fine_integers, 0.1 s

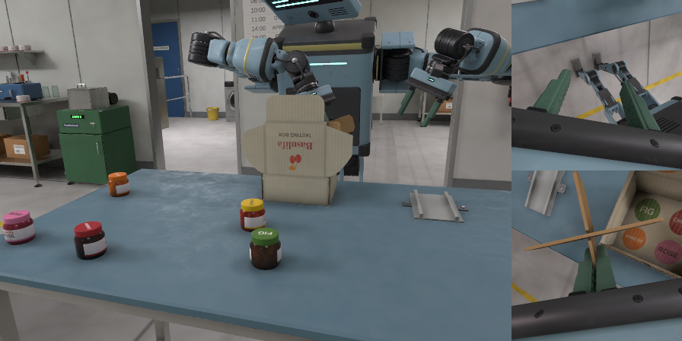R 462 62 160, 30 45 -84, 57 -79 -22, 2. L 360 289 188, 0 -40 -92, -40 -84 37, 64. Base. Camera 1516 198 355, -91 -30 -28, -30 95 -3
46233,6220,16002,-26006,-7507,-6115,248,36003,28936,18833,26786,-5540,1230,6424,0,0,0

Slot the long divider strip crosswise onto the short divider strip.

46876,4362,14554,-27893,-5282,-6175,0,35750,29064,18747,26852,-5637,1252,6424,17,16,1
